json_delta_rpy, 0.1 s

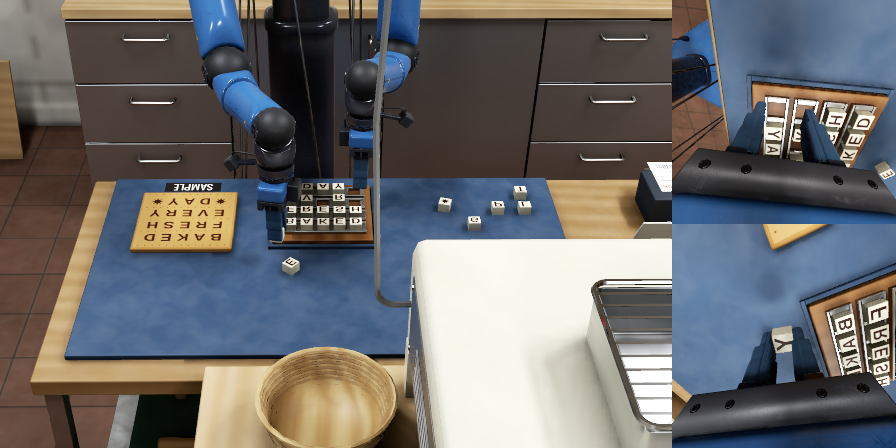R 568 -42 85, 0 0 -100, -98 20 0, 23. L 375 126 81, 0 -1 -100, 100 -9 0, 44. Base. Camera 2104 35 1203, -81 2 -58, 2 100 1

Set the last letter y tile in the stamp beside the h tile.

{"right": {"position": {"x": -19.2, "y": 18.9, "z": 0.3}, "rotation": {"roll": 0.1, "pitch": 0.6, "yaw": 1.3}, "grip": 0.02}, "left": {"position": {"x": 2.5, "y": 21.2, "z": -1.3}, "rotation": {"roll": 0.1, "pitch": -0.3, "yaw": -1.4}}}
